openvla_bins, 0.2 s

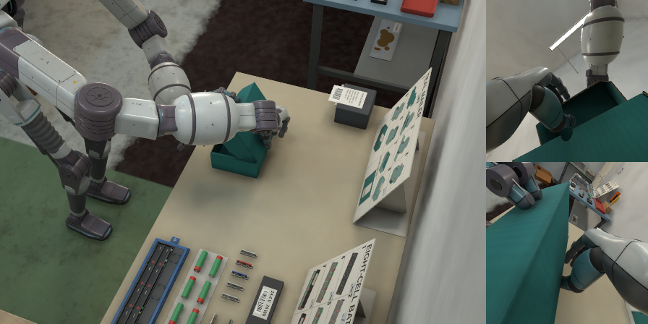R 96 -78 1910, 3 62 79, 46 -71 53, 36, tips 23 29 154, 29 86 154, 6 86 154. L -25 -158 1872, 94 12 -31, 16 63 76, 43, tips 21 -28 153, 30 -91 153, 6 -92 154. Base. Camera 2352, -3 -61 -79

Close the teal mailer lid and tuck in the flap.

128 128 128 128 128 128 77 128 128 128 128 128 128 128 128 128 120 122 124 137 105 145 95 128 127 128 128 128 128 128 128 128 128 128 128
